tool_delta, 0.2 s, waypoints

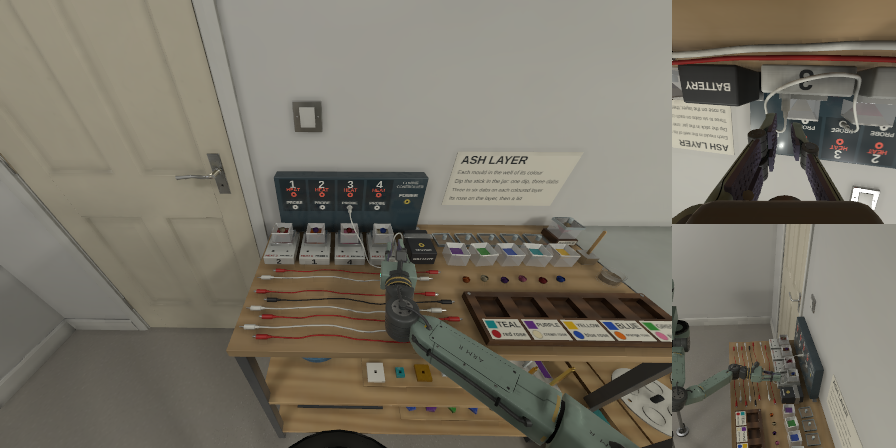R 175 466 517, 16 8 98, -99 4 15, 18. Base. Camera 1345, 0 59 81, 100 0 0

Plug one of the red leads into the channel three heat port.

R475495485502517524500 B500500500
